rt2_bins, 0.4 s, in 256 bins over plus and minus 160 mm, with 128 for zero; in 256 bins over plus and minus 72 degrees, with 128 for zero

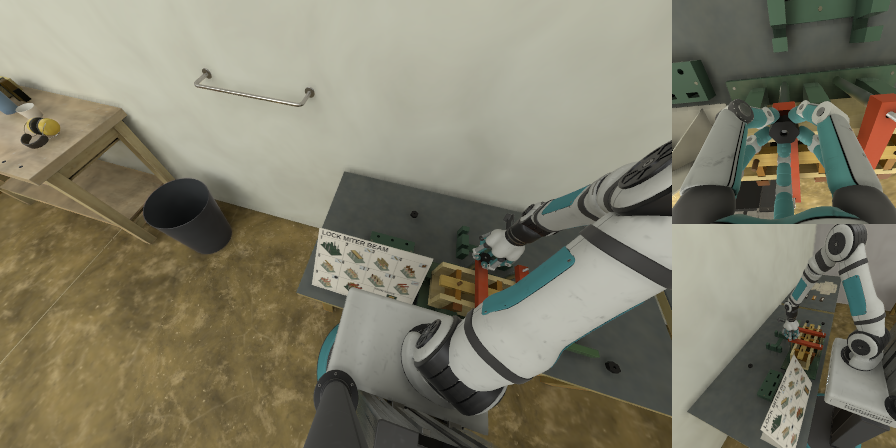R 442 -208 207, -1 1 -100, -87 -49 1, 30, tips 0 -23 146, 22 -7 146, 14 18 146, -13 18 146, -21 -7 146. Base. Camera 7 205 950, 48 14 -86, 29 -96 0

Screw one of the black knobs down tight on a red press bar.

0 128 128 128 127 128 59 203 128 118 133 143 124 136 137 140 136 118 140 136 112 123 136 128 128 128
